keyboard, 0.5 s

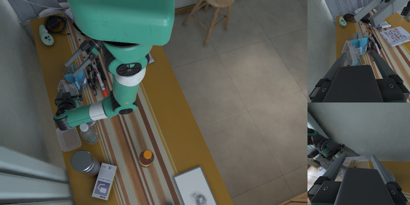R -286 938 515, -68 31 -66, -53 40 74, 80. L -293 1010 446, -14 62 77, 98 -4 21, 80. Base. Camera 1179, 7 93 36, 100 -8 0

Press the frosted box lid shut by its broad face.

L> d25 f19 w21 k4 q10 l3
